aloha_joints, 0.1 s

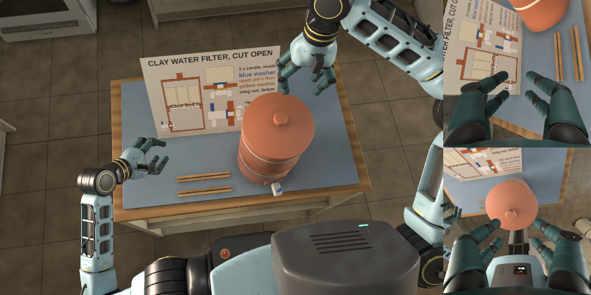R joints 126 22 -99 74 130 -107 154, 449 -80 1302, -16 6 -99, -15 -99 -3, 50, tips 19 -33 131, 19 33 131, -19 33 131, -19 -33 131. L joints -19 42 23 123 80 -72 -3, 431 282 1022, 48 -57 -66, -81 -1 -58, 27, tips 19 22 131, 19 -22 131, -19 -22 131, -19 22 131. Torso joints 792. Base. Camera 110 136 1941, 32 -4 -95, -13 -99 0
[-0.340, 0.728, 0.393, 2.154, 1.403, -1.260, -0.049, 0.24, 0.019, 0.022, 0.131, 0.019, -0.022, 0.131, -0.019, -0.022, 0.131, -0.019, 0.022, 0.131, 2.199, 0.380, -1.723, 1.283, 2.278, -1.862, 2.687, 0.45, 0.019, -0.033, 0.131, 0.019, 0.033, 0.131, -0.019, 0.033, 0.131, -0.019, -0.033, 0.131, 0.792, 0.000, 0.000, 0.000]

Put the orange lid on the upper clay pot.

done
